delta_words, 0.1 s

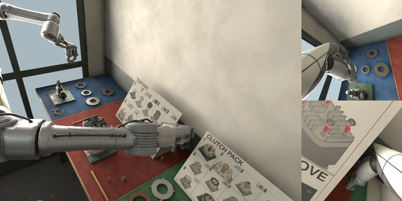R 248 858 777, 2 100 1, 80 -2 59, 12, tips 16 30 122, 18 71 124, 7 47 80, -10 44 71. L -417 588 1164, 0 100 0, -40 0 -92, 0, tips 19 -45 122, 20 -58 123, 7 -47 74, -11 -45 65. Base. Camera 1757, 6 58 82, 99 -11 0

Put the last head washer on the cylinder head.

R right 1 down 1 near 3 close 1t500500500i500500500m500500500r500500500 L right 0t500499499i500502499m500500500r500500501 B500500500
